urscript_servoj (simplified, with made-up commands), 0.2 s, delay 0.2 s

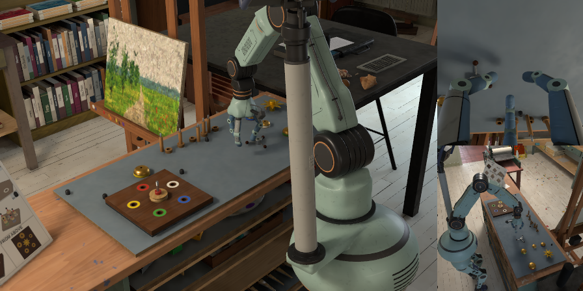R joints 13 24 110 2 41 -72, 445 -104 970, 0 1 -100, 54 84 0, 50, tips 0 -33 147, 29 16 147, -28 16 147. Torso joints 302. Base. Camera -737 1057 1877, 65 -58 -49, -68 -73 -3
servoj([0.2290, 0.4143, 1.9118, 0.0434, 0.7161, -1.2586])
rq_move(166)
set_thumb([0.000, -0.033, 0.147])
set_index([0.029, 0.016, 0.147])
set_middle([-0.028, 0.016, 0.147])
set_torso([0.302])
set_base([0.000, 0.000, 0.0000])

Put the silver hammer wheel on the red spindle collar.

servoj([0.3709, 0.4876, 1.8205, 0.0571, 0.7308, -1.2803])
rq_move(165)
set_middle([-0.028, 0.017, 0.147])
